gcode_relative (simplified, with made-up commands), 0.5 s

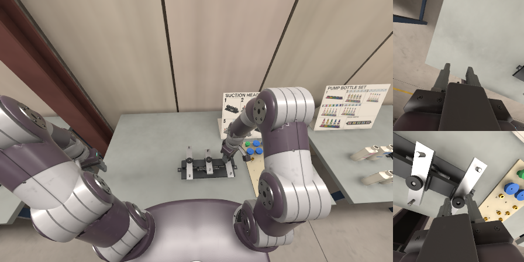R 365 -184 124, -1 0 -100, 61 -79 0, 38. L 297 414 189, -1 0 -100, 30 -96 0, 40. Base. Camera 18 -3 783, 63 -3 -78, -5 -100 0

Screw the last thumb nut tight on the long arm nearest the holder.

T1 G91 G1 X-0.1 Y0.5 Z-0.2 A0.5 B-0.1 C60.2 S37.8
